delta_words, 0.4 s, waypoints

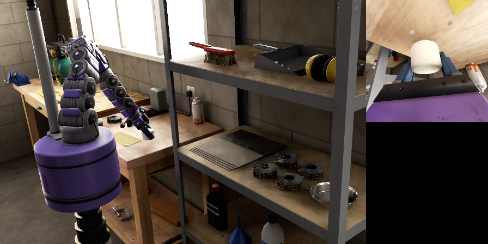R -232 778 1989, 54 84 6, -9 -1 100, 62. Base. Camera 836, -3 34 94, 100 8 0

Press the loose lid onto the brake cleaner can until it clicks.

R right 61 up 68 away 62 ccw 25 close 9 B500500500
